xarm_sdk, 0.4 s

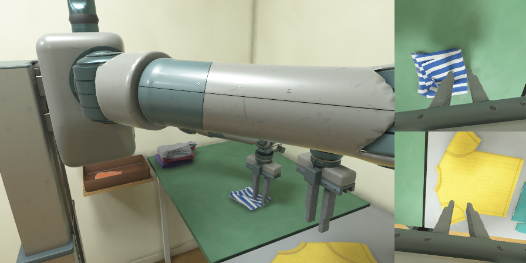R 516 -334 972, 0 0 -100, 0 -100 0, 31. L 602 11 813, -2 5 -100, 26 -96 -5, 33. Base. Camera 33 -731 1414, 36 87 -33, 92 -39 -3
right.set_servo_cartesian([515.6, -334.3, 971.5, 179.9, -0.1, 0.1])
right.set_gripper_position(203)
left.set_servo_cartesian([601.6, 11.5, 812.6, -177.0, 0.1, 15.0])
left.set_gripper_position(220)
base.move(0.0, 0.0, 0.0)

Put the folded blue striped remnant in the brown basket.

right.set_servo_cartesian([515.7, -334.3, 971.4, 179.9, -0.1, 0.1])
left.set_servo_cartesian([601.2, 11.4, 797.6, -177.0, 0.2, 14.9])
